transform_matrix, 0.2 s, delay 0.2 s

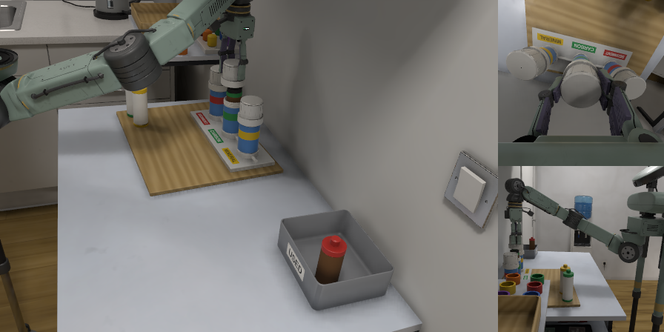R 807 20 224, 0 0 -100, -28 96 0, 56. Base. Camera 427 -1079 652, 32 78 -53, 94 -33 8
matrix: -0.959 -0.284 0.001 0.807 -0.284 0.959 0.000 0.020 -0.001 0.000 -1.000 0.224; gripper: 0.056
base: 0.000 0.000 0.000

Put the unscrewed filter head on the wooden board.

matrix: -0.998 -0.064 0.005 0.736 -0.064 0.998 -0.001 0.008 -0.005 -0.002 -1.000 0.216; gripper: 0.048
